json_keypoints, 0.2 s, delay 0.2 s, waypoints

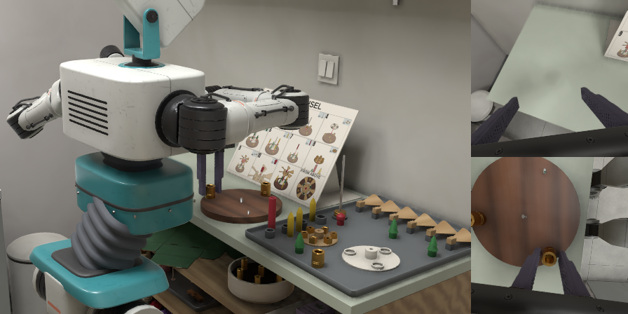R 362 120 45, 0 0 -100, -98 19 0, 38. L 371 474 159, 47 17 -87, 34 -94 0, 128. Base. Camera -683 -1168 618, 64 72 -28, 75 -66 2
{"right": {"points": [362.0, 120.0, 164.6, 390.3, 114.5, 44.6, 333.9, 125.6, 44.6]}, "left": {"points": [314.4, 454.1, 262.5, 396.2, 404.8, 158.8, 345.7, 543.9, 158.4]}, "base": [0.0, 0.0, 0.000]}

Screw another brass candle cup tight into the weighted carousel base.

{"right": {"points": [362.4, 119.6, 164.4, 387.9, 114.7, 44.4, 337.3, 124.7, 44.3]}, "left": {"points": [314.6, 454.8, 262.7, 396.4, 404.9, 159.3, 345.6, 543.9, 157.9]}, "base": [-0.1, 0.0, 0.000]}
